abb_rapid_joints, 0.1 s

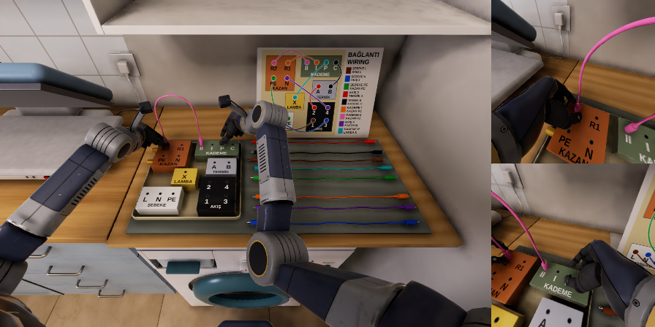R joints -38 54 36 65 -4 -69 14, 650 75 980, 0 56 -83, 100 0 0, 12, tips 15 28 124, 15 66 125, 7 43 70, -10 40 64, -22 39 57. L joints 57 60 -76 89 33 -57 83, 640 267 975, 39 -44 -81, -77 -64 -2, 12, tips 15 -28 125, 15 -66 126, 7 -43 71, -10 -41 62, -22 -39 57. Torso joints 596. Base. Head 0 48. Camera 113 2 1455, 67 0 -75, 0 -100 0
T_ROB_R: MoveAbsJ [-37.7,53.8,36.3,65.2,-3.9,-68.8,14.1], vmax, fine, tool0;
T_ROB_R: g_MoveTo 11.6;
T_ROB_R: Set_thumb [15.3,28.1,124.2];
T_ROB_R: Set_index [15.2,66.2,125.5];
T_ROB_R: Set_middle [6.6,43.2,70.2];
T_ROB_R: Set_ring [-9.8,40.4,63.5];
T_ROB_R: Set_little [-21.8,39.2,56.7];
T_ROB_L: MoveAbsJ [56.7,59.8,-76.1,89.4,32.8,-56.9,83.1], vmax, fine, tool0;
T_ROB_L: g_MoveTo 11.8;
T_ROB_L: Set_thumb [15.1,-27.7,124.7];
T_ROB_L: Set_index [14.9,-65.8,125.6];
T_ROB_L: Set_middle [6.7,-43.2,70.9];
T_ROB_L: Set_ring [-9.8,-40.5,62.3];
T_ROB_L: Set_little [-21.6,-39.3,56.7];
Set_torso [596.1];
Set_base [0.0,0.0,0.0];
Set_head [0.0,48.1];

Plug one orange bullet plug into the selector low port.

T_ROB_R: MoveAbsJ [-35.6,51.9,36.4,70.8,-5.9,-74.7,9.5], vmax, fine, tool0;
T_ROB_R: g_MoveTo 11.9;
T_ROB_R: Set_thumb [15.1,27.7,124.5];
T_ROB_R: Set_index [14.9,65.9,125.5];
T_ROB_R: Set_middle [6.6,43.2,72.2];
T_ROB_R: Set_ring [-9.8,40.4,65.5];
T_ROB_R: Set_little [-21.4,39.4,57.6];
T_ROB_L: MoveAbsJ [58.9,60.7,-75.7,92.3,34.3,-59.0,82.2], vmax, fine, tool0;
T_ROB_L: Set_thumb [14.9,-27.8,124.7];
T_ROB_L: Set_index [14.8,-65.3,125.5];
T_ROB_L: Set_middle [6.7,-43.2,72.9];
T_ROB_L: Set_ring [-9.8,-40.5,64.3];
T_ROB_L: Set_little [-21.6,-39.3,58.7];
Set_base [-0.1,0.0,0.0];
